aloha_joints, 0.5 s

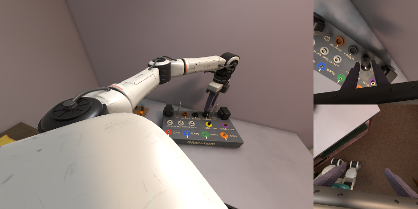R joints 111 63 -78 123 -64 110 -114, 330 -260 1093, 0 0 -100, 0 -100 0, 128. L joints 87 38 -83 58 -95 94 -58, 595 337 932, 0 0 -100, 98 21 0, 39. Torso joints 356. Base. Head 62 40. Camera 110 75 1335, 36 68 -64, 88 -47 0
[1.527, 0.669, -1.444, 1.014, -1.653, 1.635, -1.020, 0.31, 1.934, 1.092, -1.358, 2.139, -1.120, 1.916, -1.996, 1.00, 0.356, 0.000, 0.000, 0.000, 1.082, 0.697]

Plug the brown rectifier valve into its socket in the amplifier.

[1.626, 0.697, -1.418, 1.040, -1.630, 1.750, -1.010, 0.31, 1.934, 1.091, -1.358, 2.140, -1.120, 1.916, -1.994, 1.00, 0.356, 0.000, 0.000, 0.000, 1.081, 0.697]
